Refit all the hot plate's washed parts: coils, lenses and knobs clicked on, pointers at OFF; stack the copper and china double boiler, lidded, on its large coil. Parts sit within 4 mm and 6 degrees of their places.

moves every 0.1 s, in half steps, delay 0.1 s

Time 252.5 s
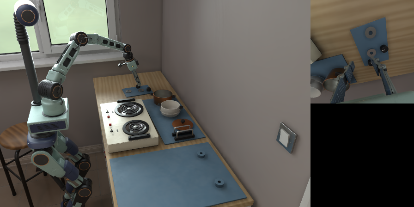C530 R469721734528596506476501597060e383624676

R522562561501534501500
R514568535503528500500
R508558515503518500500
R503534506503508500500
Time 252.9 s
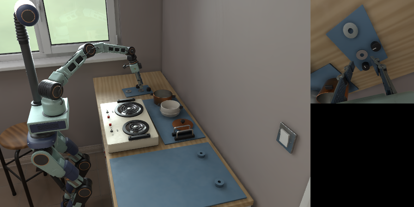C530 R473734745527596499499501600060e390646688

R501514501
hold
hold
hold
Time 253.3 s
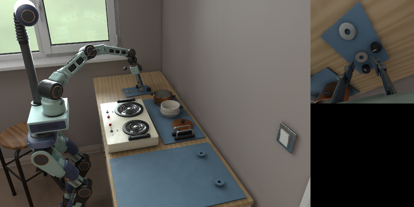C530 R473737746528596500501500600060e391649689

R500508500
R500518500
R500522500
R500518500
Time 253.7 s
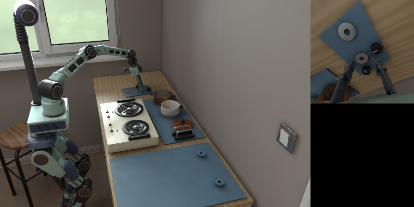C530 R473739746527596500501500600060e391650689

R500510500
hold
hold
R500500500500500500476
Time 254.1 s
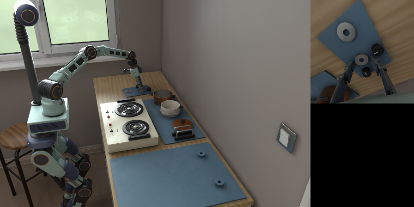C530 R473741746528596500501500600060e391651689

hold
hold
hold
hold
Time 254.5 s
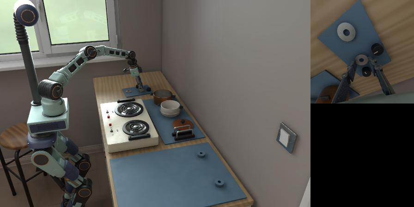C530 R473740746528596500501500600041e391650689

hold
hold
hold
R501508499500500500525
hold
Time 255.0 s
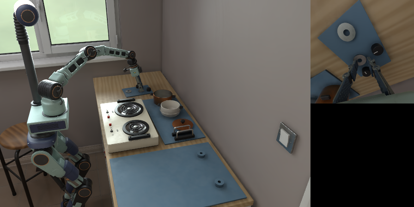C530 R473740746528596500501500600036e391651689

hold
R501506499
hold
hold
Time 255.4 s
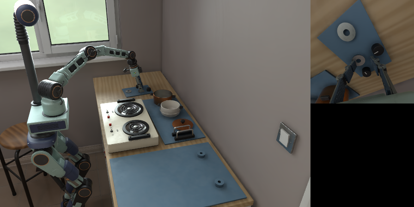C530 R473741746528596500501500600059e391651689

R500498500
R500490500
R500482500
R501478501
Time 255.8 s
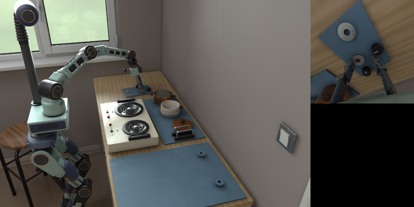C530 R473739745527596500501500600061e391650689

R501484501
R500492500
hold
R500500500
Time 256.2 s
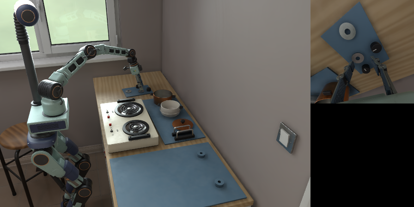C530 R473737745528596500501500600061e391649688

hold
R500496500500498500500
R500490500501494501500
R501486496502488504500
R504486487499480507500
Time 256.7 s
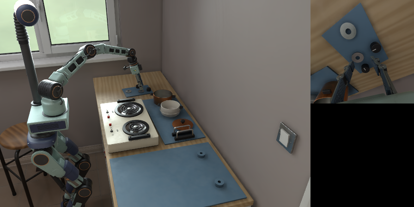C530 R473735746527596501497499600060e391648688

R504490484499474507500
R502500486499474507500
R502512489499478504500
R501520496499486504500
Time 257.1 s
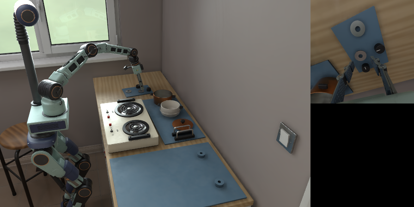C530 R474734742522598505479500598060e394644684

R499516499
R500508500500498500500
hold
hold
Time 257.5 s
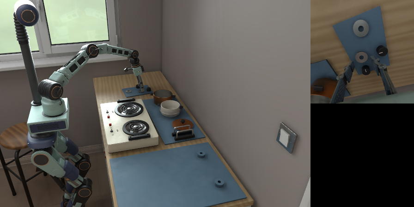C530 R474737742520598506475500597061e396645683

hold
R500510500
R500518500
R500522500
R500520500
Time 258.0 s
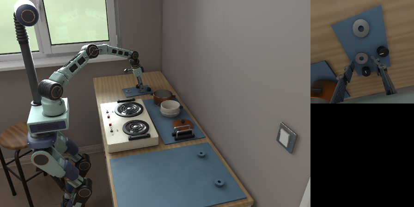C530 R474739742520598505475500597061e396646684

hold
hold
hold
R500500500500500500475
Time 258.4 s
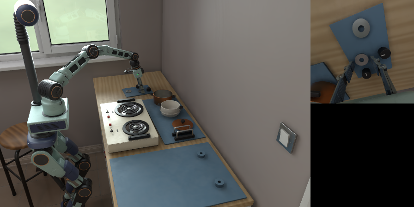C530 R474741742520598506475500597060e396647684

hold
hold
hold
hold
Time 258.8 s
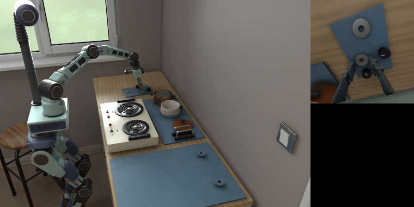C530 R474741742520598505475500597047e396647684

hold
hold
hold
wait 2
R500480500
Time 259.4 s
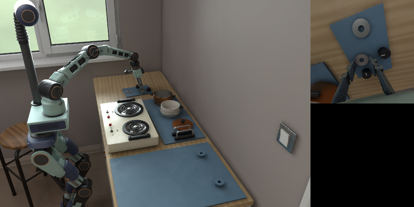C530 R474741742520598505475500597046e396647684

R499458499
R495432487
R493420472
R488422448
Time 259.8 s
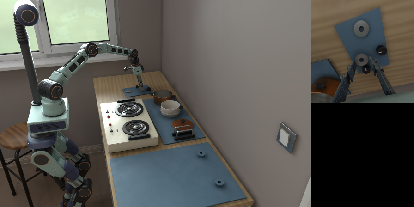C530 R474733741521598506475500597046e395642682

R484438426e466420463
R479460410
R476480399
R476492396
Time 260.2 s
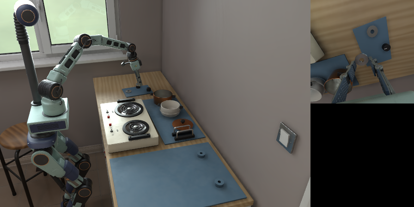C530 R470719726521598506475499597046e388624674

R478496398
R476498396
R475496395
R475496398
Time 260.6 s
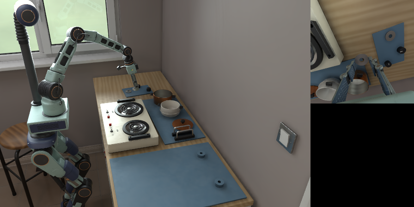C530 R465718703521598506475499597046e382611662

R476496399
R478496398
R477496395
R478496398
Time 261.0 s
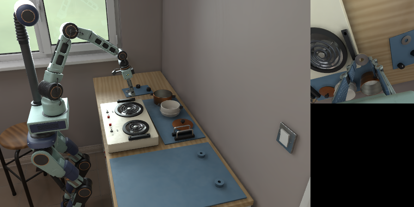C530 R460717681521598506475499597046e377602649

R475496398
R475496398
R478496398
R476496396
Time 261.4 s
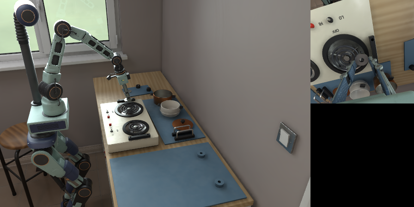C530 R455716658521598506475499597046e372596636

R476496399
R476498399
R476498396
R476496396
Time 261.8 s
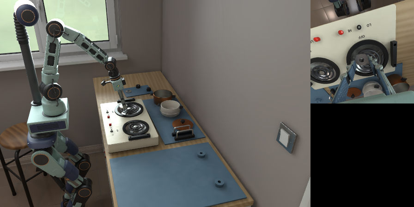C530 R449716636521598506475499597046e367593626

R478496398
R476496396
R476498399
R476498399
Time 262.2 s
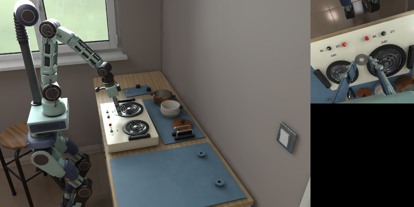C530 R444715613521598506475499597046e362592618

R476498396
R478502400
R481510414
R488524448e536506506
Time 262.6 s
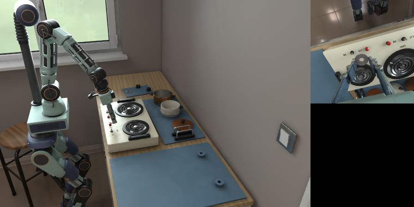C530 R439715591521598507475499597046e362592615

R495534479e539508508
R500524497
R501508499
hold
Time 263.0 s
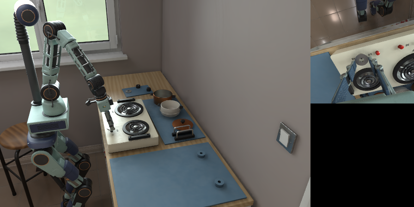C530 R438720584521598506475500597046e369593616

R500500500
R500502500
R501510501
R501520501
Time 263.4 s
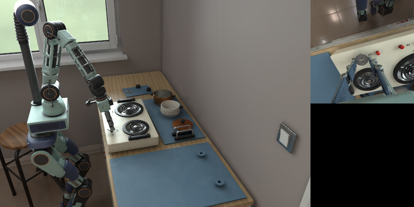C530 R438720584521598506475500597046e369593616

R501522501
R501518501
R500516500
R500514500
